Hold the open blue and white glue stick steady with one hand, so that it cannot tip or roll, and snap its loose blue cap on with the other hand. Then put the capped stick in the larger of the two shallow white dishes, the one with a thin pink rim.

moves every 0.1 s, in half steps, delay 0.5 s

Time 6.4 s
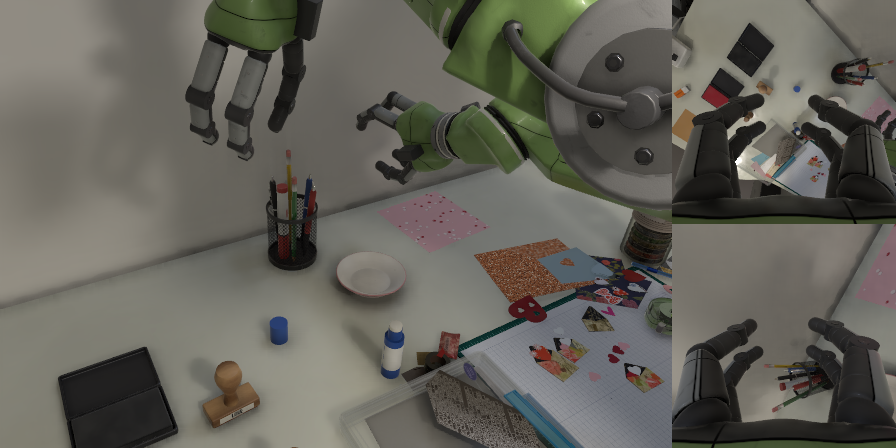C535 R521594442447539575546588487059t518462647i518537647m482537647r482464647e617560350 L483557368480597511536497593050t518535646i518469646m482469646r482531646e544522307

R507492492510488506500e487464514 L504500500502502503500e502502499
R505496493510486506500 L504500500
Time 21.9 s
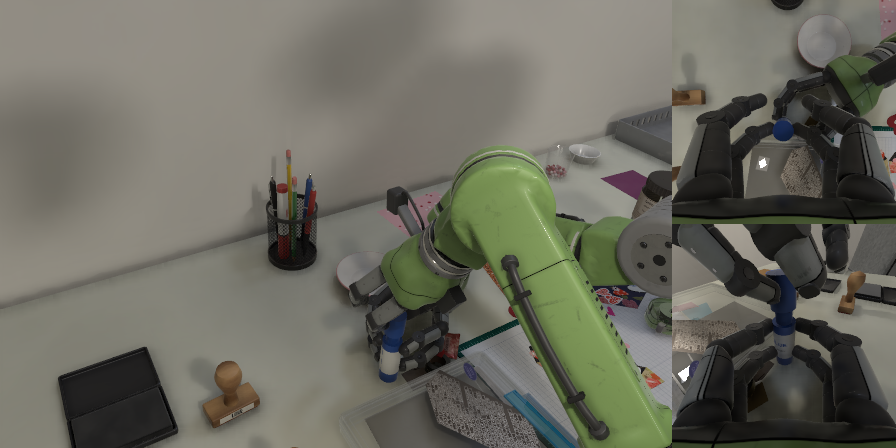C535 R525633370456524414411499545019t519483646i518518646m482516646r482485646e599589370 L522615371474586543586500551038t518527647i518473647m482482644r482517645e573597286

L501508497
L501510497
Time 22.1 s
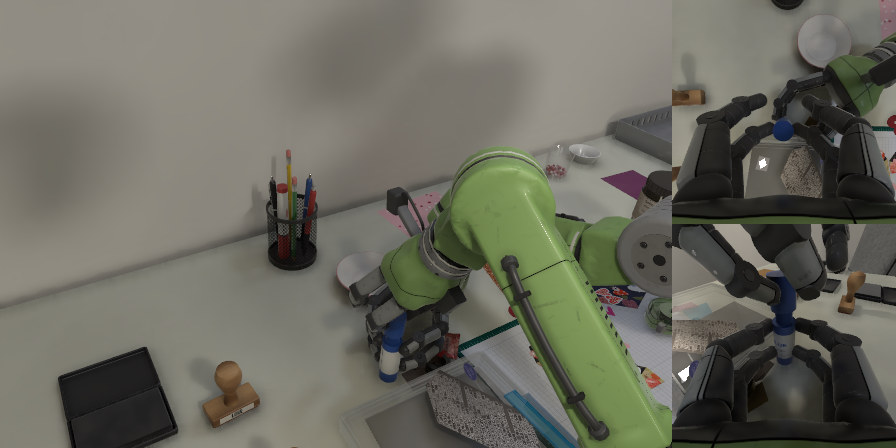C535 R525633370456524414411499545019t519483646i518518646m482516646r482485646e599589370 L522615372474586543586500551038t518527647i518473647m482482644r482517645e573597286

L501508497
L501506497
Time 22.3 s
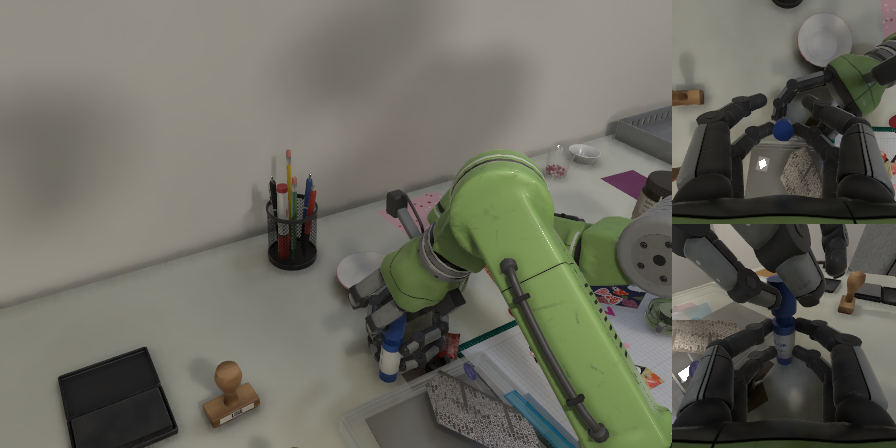C535 R525633370456524414411499545019t519483646i518518646m482516646r482485646e599589370 L522616372474586543586500551038t518527647i518473647m482482644r482517645e574597286

L501506497
L501508497
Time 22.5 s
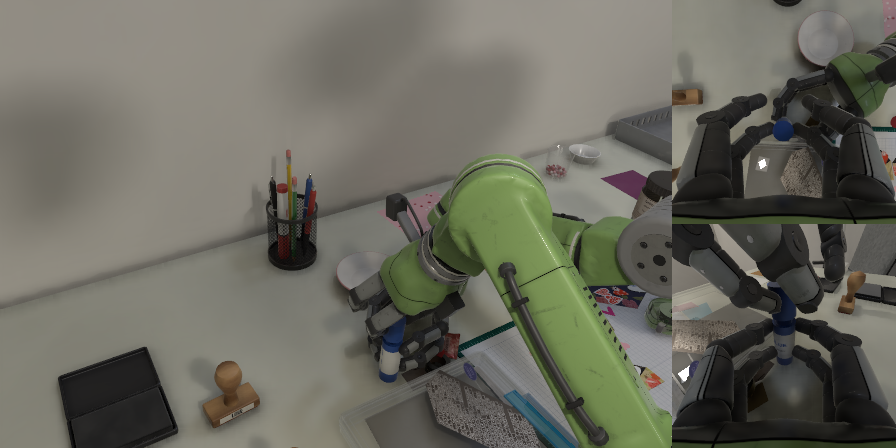C535 R525633370456524414411499545019t519483646i518518646m482516646r482485646e599589370 L522617372474586543586500551038t518527647i518473647m482482644r482517645e574597285

L501508497
L501510497
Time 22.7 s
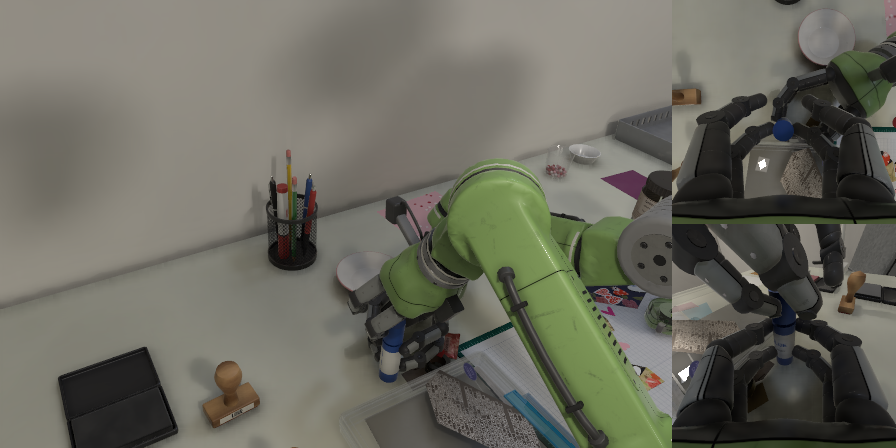C535 R525633370456524414411499545019t519483646i518518646m482516646r482484646e599589370 L522618372474586543586500551038t518527647i518473647m482482644r482517645e574597285

hold
hold
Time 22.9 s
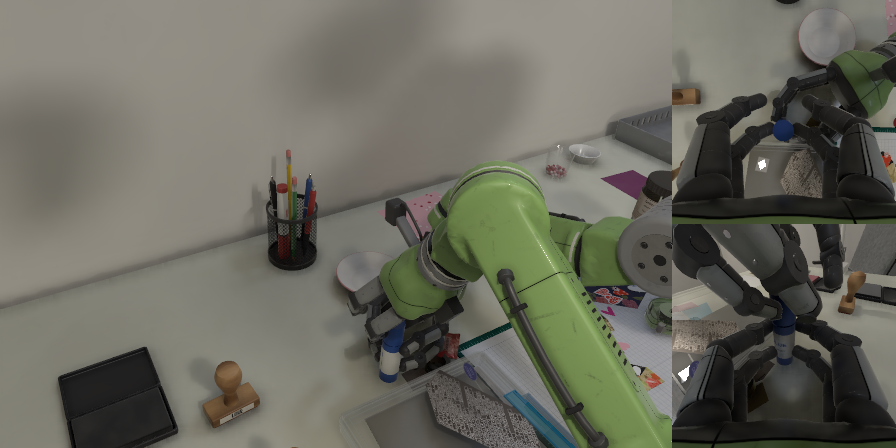C535 R525633370456524414411499545019t519483646i518518646m482516646r482484646e599589370 L522618372474586544586500551038t518527647i518473647m482482644r482517645e574597285

L502504496
L502498496
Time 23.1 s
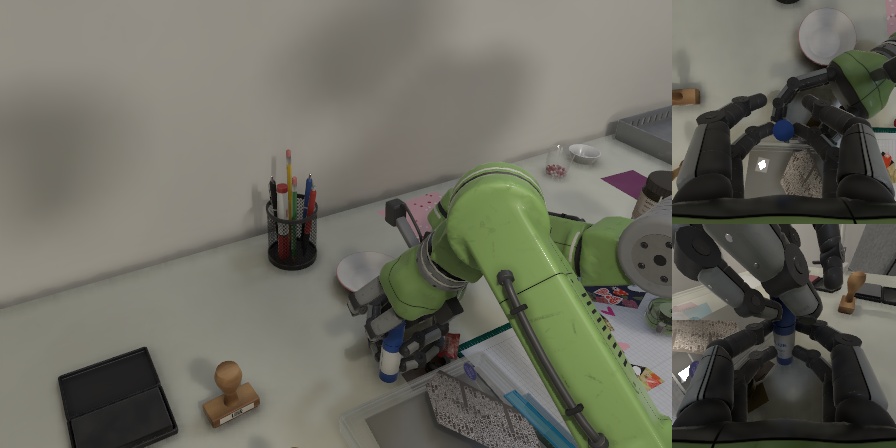C535 R525633370456524414411499545019t519483646i518518646m482516646r482484646e599589370 L522618372474586544586500551038t518527647i518473647m482483644r482517645e574597285

L501494497
L501492497
hold
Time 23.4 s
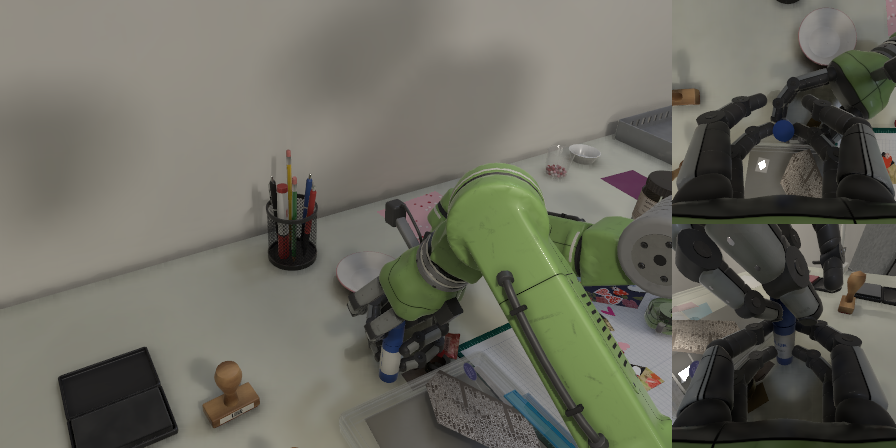C535 R525633370456524414411499545019t519483646i518518646m482516646r482484646e599589370 L522619372474586544586500551038t518527647i518473647m482483644r482517644e574597285

L502494499500500500500
L502496499
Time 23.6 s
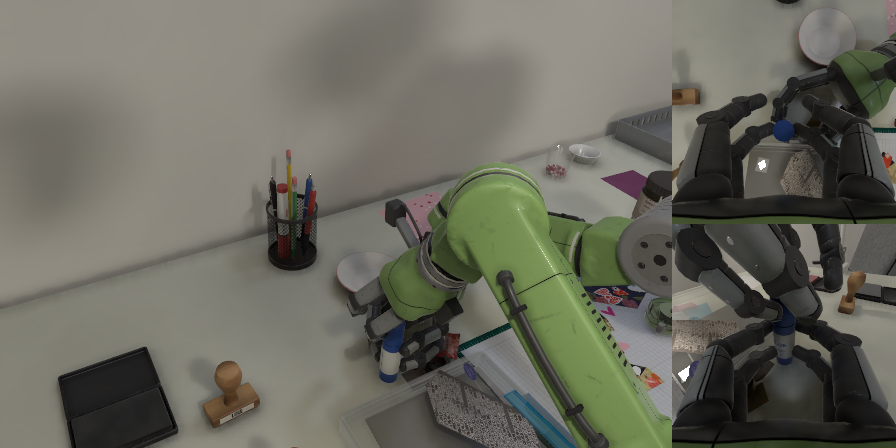C535 R525633370456524414411499545019t519483646i518518646m482516646r482484646e599589370 L522618372474586544586500551038t518527647i518473647m482483644r482517645e574597285

hold
L501498497500502500500
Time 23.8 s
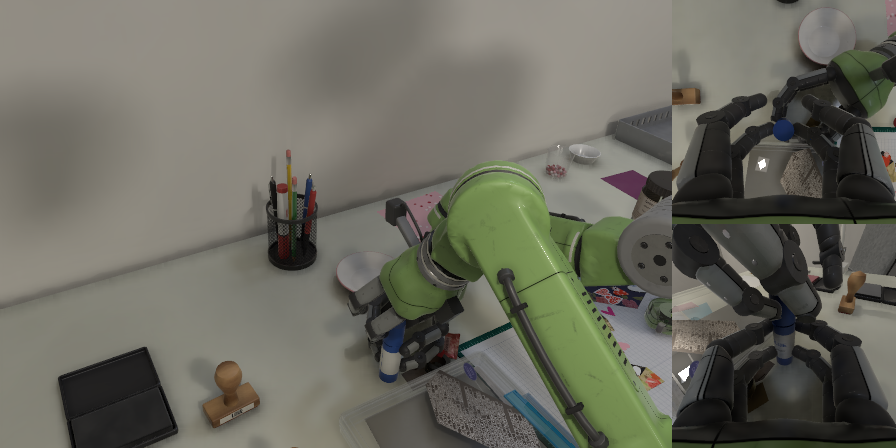C535 R525633370456524414411499545019t519483646i518518646m482516646r482484646e599589370 L522618372474586543586500551038t518527647i518473647m482483644r482517645e574597285

L502492499497506499500
L503486501494510501500
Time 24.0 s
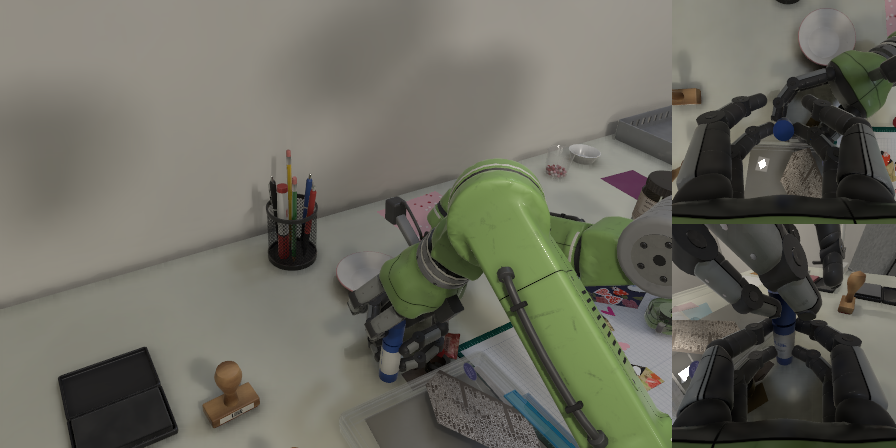C535 R525633370456524413411499545019t519483646i518518646m482516646r482484646e599589370 L522618372474586543586500551038t518527647i518473647m482483644r482517645e574597285

L501480502489512501500
L502480503489514501500
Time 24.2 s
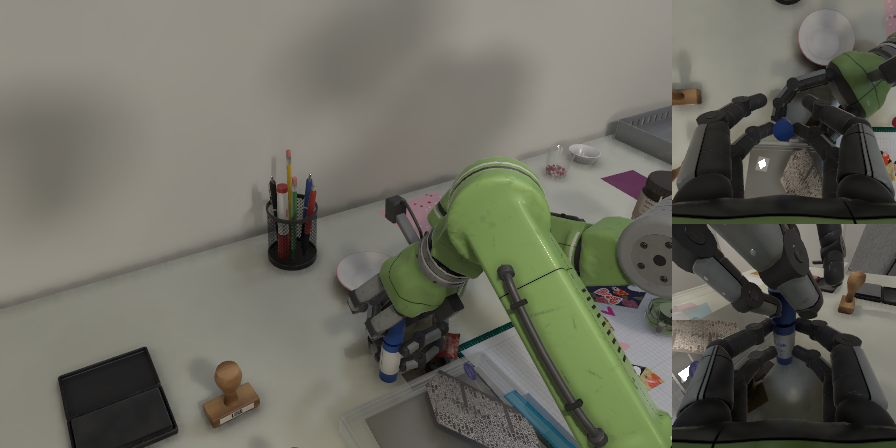C535 R525633370456524414411499545019t519483646i518518646m482516646r482484646e599589370 L522617372475587543586500551038t518527647i518473647m482482644r482517645e574597285

L502482503493512499500
L502486499496508500500
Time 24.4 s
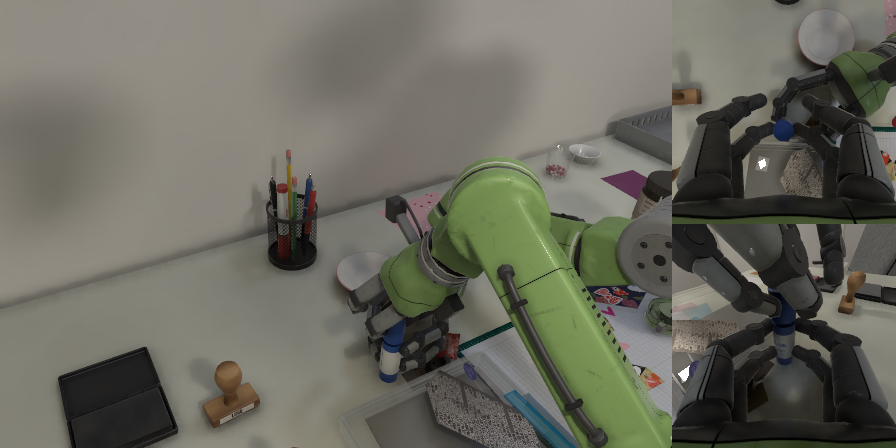C535 R525633370456524414411499545019t519483646i518518646m482516646r482484646e599589370 L522617372475587543586500550038t518527647i518473647m482482644r482517645e574597285

hold
L501494497
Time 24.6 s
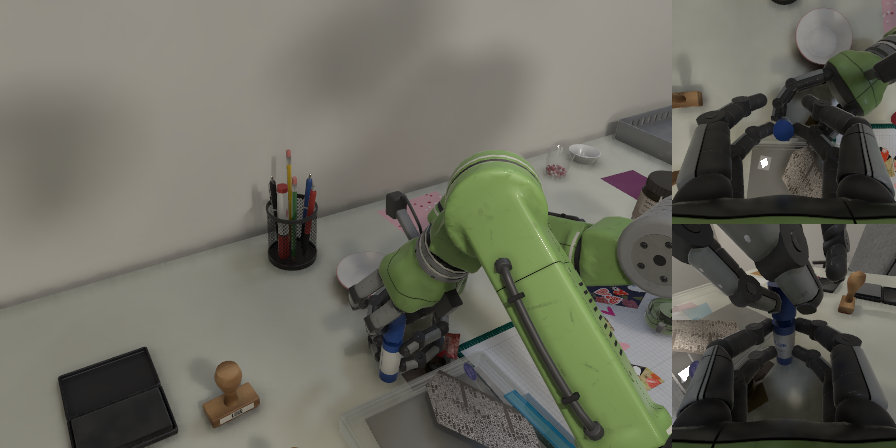C535 R525633370456524414411499545019t519483646i518518646m482516646r482484646e599589370 L522616372476587542588501547038t518527647i518473647m482482644r482517645e573596287

hold
L502498499
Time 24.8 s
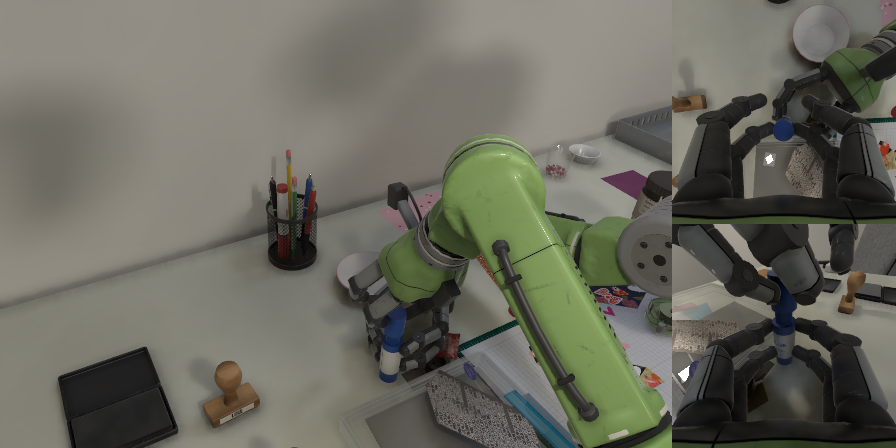C535 R525633370456524414411499545019t519483646i518518646m482516646r482484646e599589370 L522614372478589540590504543038t518527647i518473647m482482644r482517645e572595289

hold
hold
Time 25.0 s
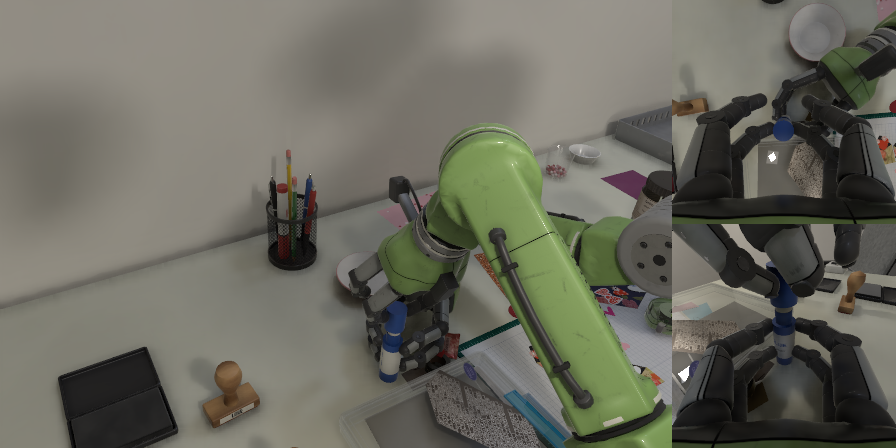C535 R525633370456524413411499545019t519483646i518518646m482516646r482484646e599589370 L522613372479590539592504540038t518527647i518473647m482482644r482517645e571594290

hold
L502500496501500497500
